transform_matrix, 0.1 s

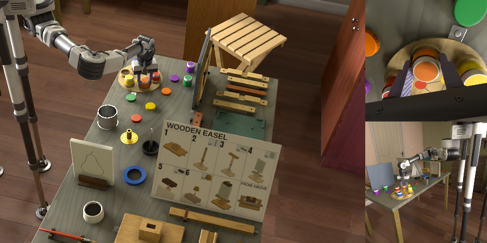R 668 -56 38, 1 -1 -100, -100 -8 -1, 41. Base. Camera 397 -1685 1452, 20 68 -71, 98 -20 8
matrix: 0.083 -0.996 0.010 0.668 -0.997 -0.083 -0.006 -0.056 0.007 -0.009 -1.000 0.038; gripper: 0.041
base: 0.000 0.000 0.000

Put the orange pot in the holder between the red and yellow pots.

matrix: 0.083 -0.997 0.011 0.668 -0.997 -0.083 -0.005 -0.056 0.006 -0.010 -1.000 0.037; gripper: 0.056
